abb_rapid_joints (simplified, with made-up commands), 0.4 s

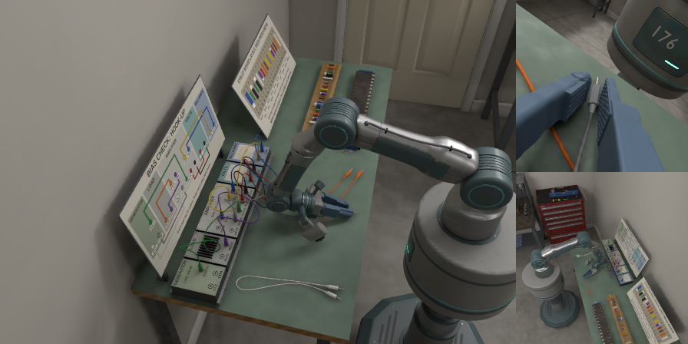R joints -4 68 92 -16 86 -15, 376 -45 19, -86 -33 -40, -41 90 14, 14. Torso joints 267. Base. Camera 252 995 1328, 26 -63 -73, -94 -33 -5
MoveAbsJ [-3.7,68.0,91.9,-15.7,85.6,-14.7], v10, fine, tool0;
g_MoveTo 14.4;
Set_torso [267.2];
Set_base [0.0,0.0,0.0];

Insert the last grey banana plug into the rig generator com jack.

MoveAbsJ [-3.6,68.1,91.9,-15.7,85.0,-15.0], v10, fine, tool0;
g_MoveTo 0.1;
